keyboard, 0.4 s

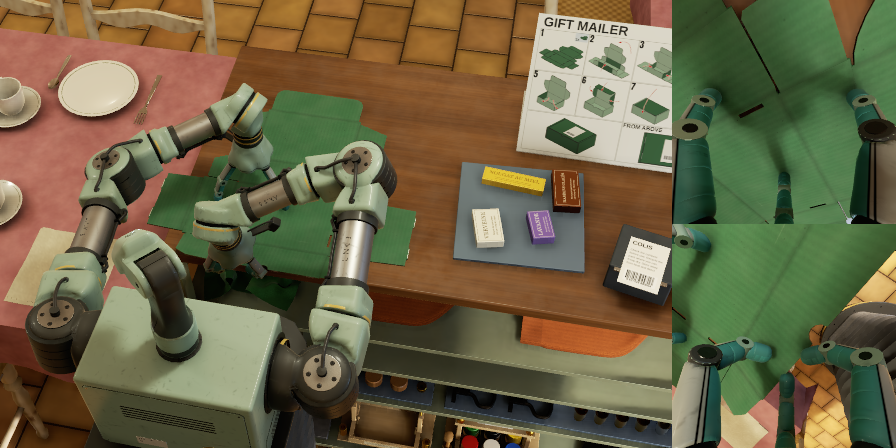R -226 1532 1105, 8 94 32, -14 33 -93, 34, tips 0 -23 133, 19 18 133, -20 16 133. L -211 1541 1305, 0 100 0, 16 0 99, 142, tips 0 83 146, 72 -41 146, -72 -41 146. Base. Camera 1555, -2 79 61, 100 3 0

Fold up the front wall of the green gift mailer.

R> d4 r27 w26 i2 x8 index 1 -4 -1 middle 0 -3 -1 L> x8 thumb 0 -2 0 middle 1 1 0
